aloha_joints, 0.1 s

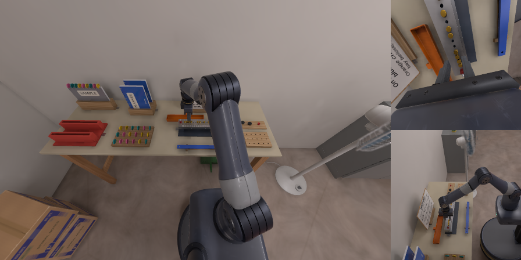R joints -20 52 61 0 67 -69, 592 193 122, -1 0 -100, -100 1 1, 29. Torso joints 505. Base. Head 0 52. Camera 17 154 723, 62 0 -79, 0 -100 0
[-0.345, 0.911, 1.066, 0.003, 1.169, -1.212, 0.27, 0.505, 0.000, 0.000, 0.000, -0.001, 0.907]

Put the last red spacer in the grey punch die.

[-0.251, 0.880, 1.124, 0.001, 1.142, -1.305, 0.27, 0.505, 0.000, 0.000, 0.000, -0.003, 0.907]
